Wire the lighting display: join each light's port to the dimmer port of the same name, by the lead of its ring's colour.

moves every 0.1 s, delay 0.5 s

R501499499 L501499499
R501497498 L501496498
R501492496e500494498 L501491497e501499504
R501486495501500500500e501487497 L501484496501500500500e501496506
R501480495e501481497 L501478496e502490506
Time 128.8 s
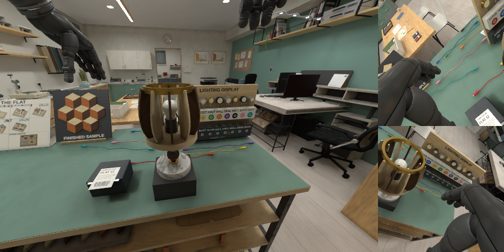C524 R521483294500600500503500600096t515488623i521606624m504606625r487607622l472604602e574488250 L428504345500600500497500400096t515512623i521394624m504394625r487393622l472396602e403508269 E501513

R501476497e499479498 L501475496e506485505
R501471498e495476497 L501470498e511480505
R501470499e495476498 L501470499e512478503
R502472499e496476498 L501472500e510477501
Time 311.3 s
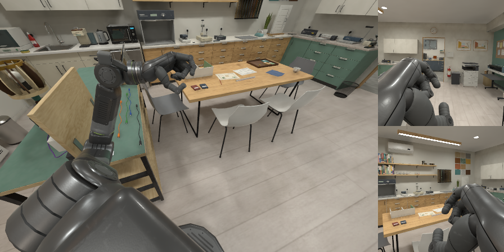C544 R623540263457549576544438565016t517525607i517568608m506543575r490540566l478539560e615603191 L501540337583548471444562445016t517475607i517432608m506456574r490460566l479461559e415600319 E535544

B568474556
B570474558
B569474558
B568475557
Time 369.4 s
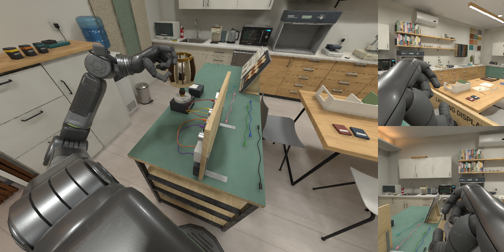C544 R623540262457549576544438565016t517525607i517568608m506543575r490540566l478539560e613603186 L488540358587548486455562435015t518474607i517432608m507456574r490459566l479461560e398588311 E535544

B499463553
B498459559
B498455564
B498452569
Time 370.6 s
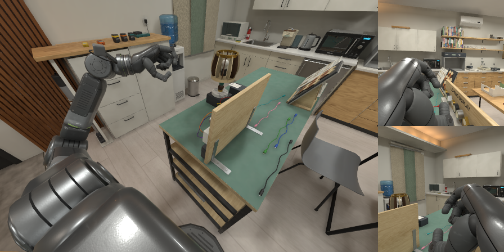C544 R623540262457549576544438565016t517525607i517568608m506543575r490540566l478539560e612603187 L488540359586548486455562436015t518474607i517432608m507456574r490459566l479461560e398588312 E535544

B499440585
B499440586
B499442584
B499443581
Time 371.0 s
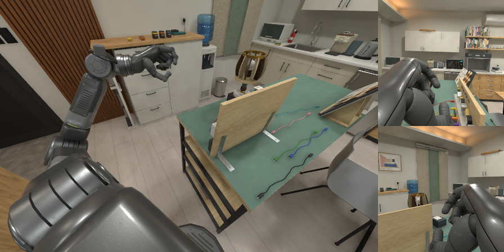C544 R623540262457549576544438565016t517525607i517568608m506543575r490540566l478539560e613603187 L488540359587548486455562436015t518474607i517432608m507456574r490459566l479461560e398588312 E535544

B499445579
B499446577
B499450572
B499454566
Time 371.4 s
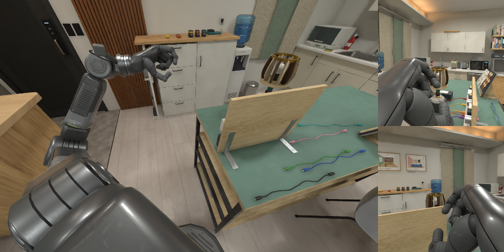C544 R623540263457549576544438565016t517525607i517568608m506543575r490540566l478539560e612603188 L488539359586548486455562436015t518474607i517432608m507456574r490459566l479461560e398588312 E535544

B499457563
B498460557
B498464551
B498468546
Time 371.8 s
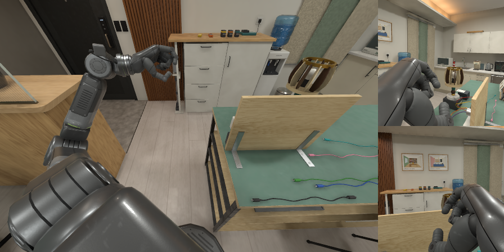C544 R623540262457549576544438565016t517525607i517568608m506543575r490540566l478539560e612603188 L488539359586548486455562436015t518474607i517432608m507456574r490459566l479461560e398588312 E535544

B498473540
B498477532
B499482525
B500488518
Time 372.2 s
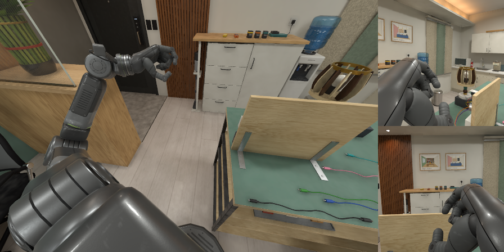C544 R623540262457549576544438565016t517525607i517568608m506543575r490540566l478539560e612603187 L488540359586548486455562436015t518474607i517432608m507456574r490459566l479461560e397588312 E535544

B500492512
hold
hold
hold
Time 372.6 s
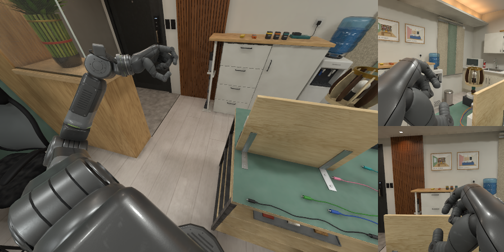C544 R623540262457549576544438565016t517525607i517568608m506543575r490540566l478539560e612603188 L488539359586548486455562436015t518474607i517432608m507456574r490459566l479461560e397588312 E535544

hold
hold
hold
E497500
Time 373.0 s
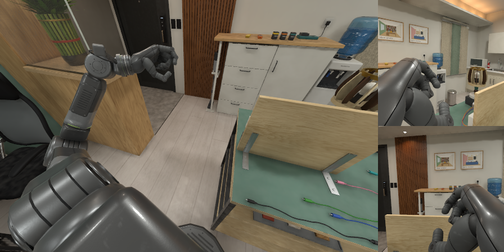C544 R623540262457549576544438565016t517525607i517568608m506543575r490540566l478539560e612603187 L488540359586548486455562436015t518474607i517432608m507456574r490459566l479461560e397588312 E535544

E483500
E458500
E425501
E394502
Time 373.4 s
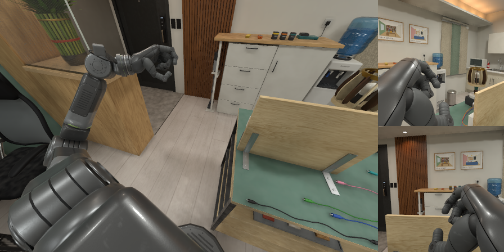C544 R623540262457549576544438565016t517525607i517568608m506543575r490540566l478539560e612603187 L488540359586548486455562436015t518474607i517432608m507456574r490459566l479461560e398588312 E535544

E367503
E350504
E341504
E344503
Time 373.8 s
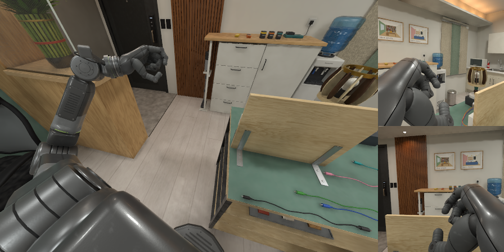C544 R617540279447549569535438570016t517525607i517568608m506543575r490540566l478539560e617603203 L470540356588548498464562430015t518474607i517432608m507456574r490459566l479461560e387588297 E527544

E357503
E379502
E409502
E444501
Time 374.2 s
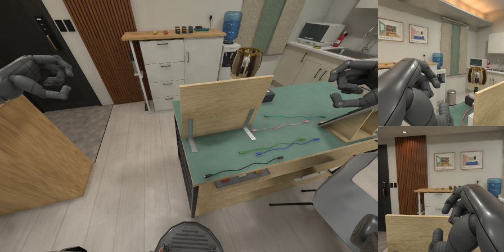C545 R569539337417549528489438578016t517525607i517568608m506543575r490540566l478539560e611603273 L404539318574548547510562422015t518474607i517432608m507456574r490459566l479461560e369588223 E493544

hold
hold
hold
hold
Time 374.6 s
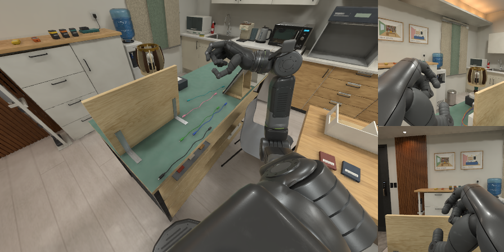C546 R503539358415549480450438561016t517525607i517568608m506543575r490540566l478539560e572603326 L372539255538548579549562439015t518474607i517432608m507456574r490459566l479461560e391588156 E461545

hold
hold
R499511503499500498500
R498523507498500496500
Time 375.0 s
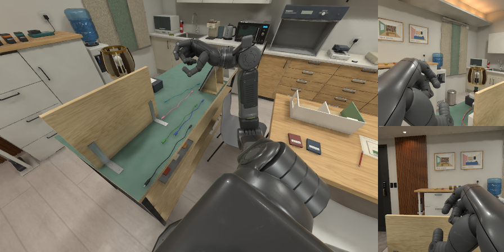C546 R490539358417549472445438556016t517525607i517568608m506543575r490540566l478539560e562603333 L370539243530548582555562444015t518474607i517432608m507456574r490459566l479461560e399588146 E456545

R497537511497499493500
R497546513497499491500
R497551514497498489500
R497552514497498489500
R496552514497498489500
R496552514498499489500
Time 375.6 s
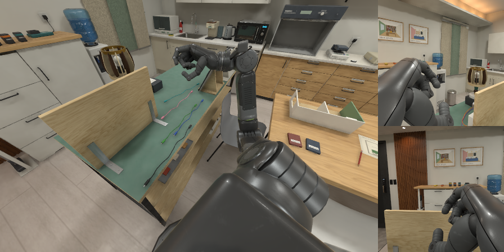C546 R490547360420552471441442557016t517525607i517568608m506543575r490540566l478539560e562605330 L370539243530548582555562444015t518474607i517432608m507456574r490459566l479461560e399588146 E456545

R496552514498499489500
R497552514498498489500
R497552514498498489500
R497552514499498489500
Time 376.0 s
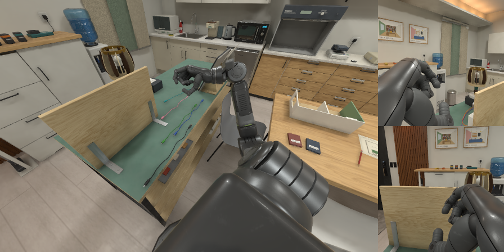C546 R489568365429562466432453557016t517525607i517568608m506543575r490540566l478539560e564610325 L370539243530548582555562444015t518474607i517432608m507456574r490459566l479461560e399588146 E456545

R496552514499498489500
R496552514499497489500
R496552514499497489500
R496551514500497488500
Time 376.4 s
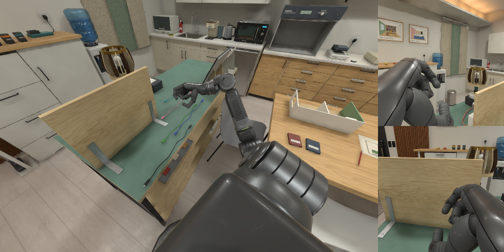C546 R488589370439570462425466557016t517525607i517568608m506543575r490540566l478539560e565611322 L370539243530548582555562444015t518474607i517432608m507456574r490459566l479461560e399588146 E456545

R495551514500497488500
R494551513500497489500
R492552512500497489500
R489550510500497489500
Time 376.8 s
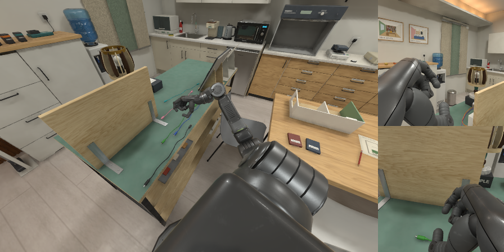C546 R487610375452577459419478554016t517525607i517568608m506543575r490540566l478539560e564612323 L370539243530548582555562444015t518474607i517432608m507456574r490459566l479461560e399588146 E456545

R489540507500497491500
R491529504501498493500
R495514502501499496500
R498505501
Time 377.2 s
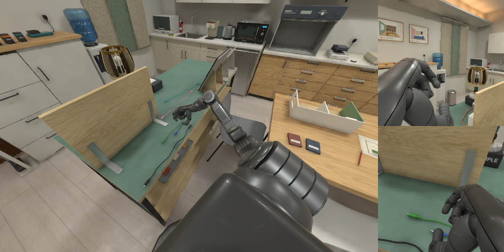C546 R485631380466583456414492550016t517525607i517568608m506543575r490540566l478539560e560611326 L370539243530548582555562444015t518474607i517432608m507456574r490459566l479461560e399588146 E456545

hold
hold
hold
hold
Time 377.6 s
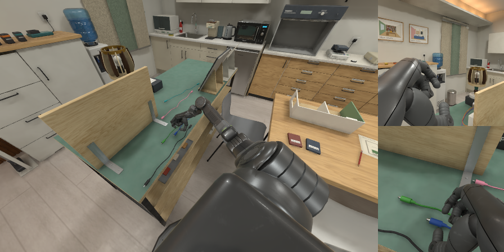C546 R482644382476586456412500547016t517525607i517568608m506543575r490540566l478539560e554611328 L370539243530548582555562444015t518474607i517432608m507456574r490459566l479461560e399588145 E456545

hold
R500500501
R500500502
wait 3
R497505499
R494511499
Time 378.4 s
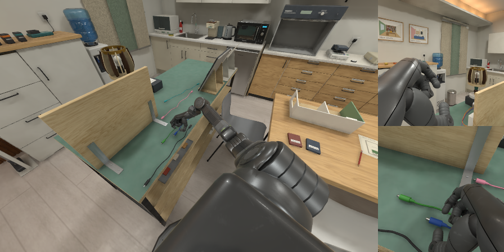C546 R482644383477587456412500547016t517525607i517568608m506543575r490540566l478539560e554611328 L370539243530548582555562444015t518474607i517432608m507456574r490459566l479461560e399588146 E456545

R492518499
R492520500
R495517500500501501500
R498512500
R500506500
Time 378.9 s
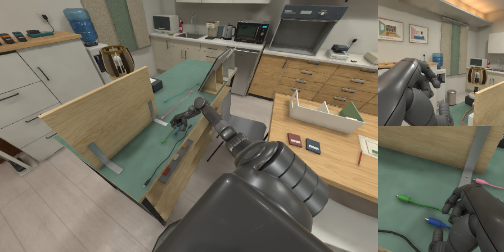C546 R481645383477587456412500547016t517525607i517568608m506543575r490540566l478539560e552611328 L370539243530548582555562444015t518474607i517432608m507456574r490459566l479461560e399588146 E456545

hold
hold
Ri500499500
hold
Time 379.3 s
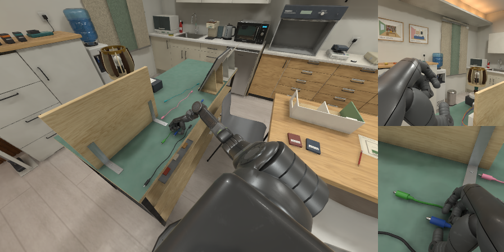C546 R479652383476586456412500548016t517525607i517568608m506543575r490540566l478539560e550613327 L370539243530548582555562444015t518474607i517432608m507456574r490459566l479461560e399588145 E456545

Rt500505500i500495500
hold
Ri500495500
Ri501495500
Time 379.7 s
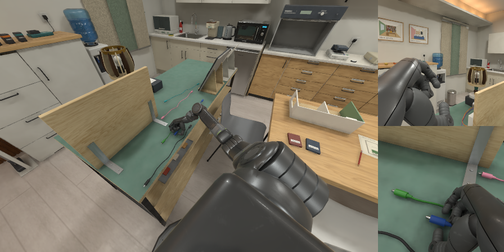C546 R478653383475587457412499548016t517525607i517568608m506543575r490540566l478539560e550613327 L370539243530548582555562444015t518474607i517432608m507456574r490459566l479461560e399588146 E456545

Rt500501500i501495500
Rt500502500i501495500
Rt500503500i500495500
Rt500504500i500495500
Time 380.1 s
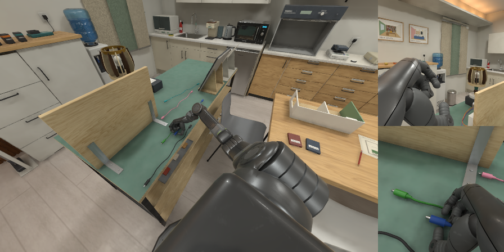C546 R478653383475587457412499548010t517529607i517565608m506543575r490540566l478539560e550613327 L370539243530548582555562444015t518474607i517432608m507456574r490459566l479461560e399588146 E456545

Ri500495500
Rt501503498i501495497m500500499
Rt502514492i503486491m500500497r500500498l501500498
Rt503523485i505478483r500500497
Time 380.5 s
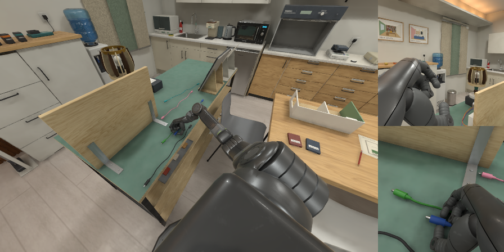C546 R478653383475587457412499548005t517531607i518560608m506543575r490540566l478539560e550613327 L370539243530548582555562444015t518474607i517432608m507456574r490459566l479461560e399588146 E456545

Rt503525483i505477482m500500497l501501497
Rm500500497r500500497
Ri505476482m500500497r500500497l501500497
Rt504525483m500500497l500500498
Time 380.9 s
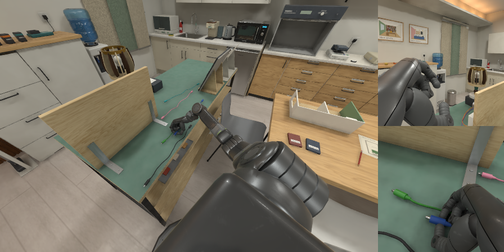C546 R478653383475587457412499548002t518533607i518557608m506543574r490540566l478539560e550613327 L370539243530548582555562444015t518474607i517432608m507456574r490459566l479461560e399588146 E456545

Ri506475481m500500497r500500497l500500498
Rm500500497r500500497l500500498
hold
Rm500500497r500501497l500501498
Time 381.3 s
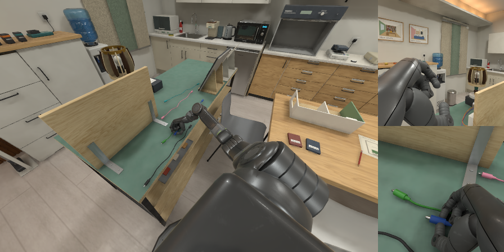C546 R478653383475587457412499548000t518535606i519557608m507543570r490540563l479540557e550613327 L370539243530548582555562444015t518474607i517432608m507456574r490459566l479461560e399588146 E456545

hold
R501501499
R501497500m500501498r500501498l500501498
R501492500
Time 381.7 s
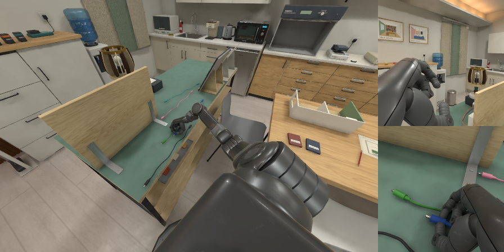C546 R478653383475587456412499548000t518536606i518556608m507544566r490540560l479540554e550613327 L370539243530548582555562444015t518474607i517432608m507456574r490459566l479461560e399588146 E456545

R501485502t503524484i506476482
R502478503t503520488i505479486m500501499r499501499l500501499
R503471505t502516491i504483489m500501498r499501499l500501499
R503467506t501512493i503486492
